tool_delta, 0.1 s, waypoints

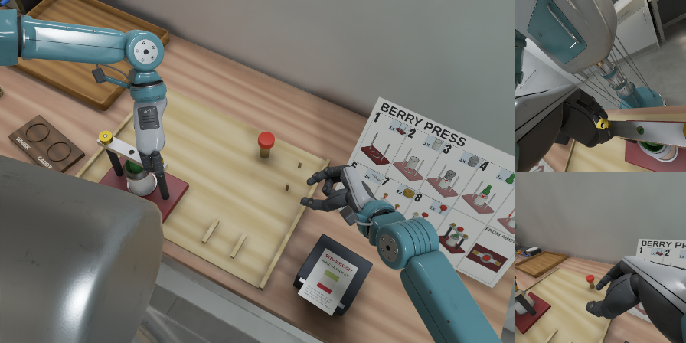R 137 735 402, -71 67 23, 31 0 95, 15, tips 15 25 125, 15 68 126, 7 44 74. L -165 779 486, 1 100 0, -20 0 98, 19, tips 16 -28 124, 21 -60 125, 5 -64 125. Camera 960, 4 86 51, 100 -5 0

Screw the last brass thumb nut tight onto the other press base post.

R500501500499500501501t500500500i500500500m499500500 L500502502500501560485t500489497i499508498m499502500
